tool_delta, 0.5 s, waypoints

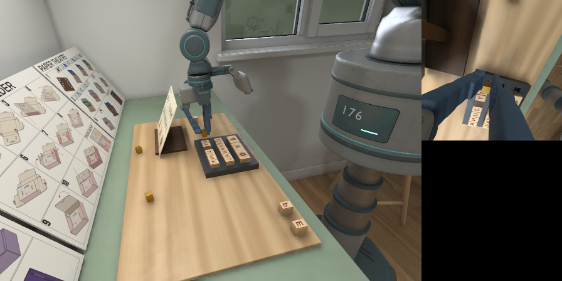R -30 322 613, 5 100 1, 97 -5 24, 13. Base. Camera 381, -2 51 86, 100 4 0

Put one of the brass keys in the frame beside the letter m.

R496498512500500500494 B500500500
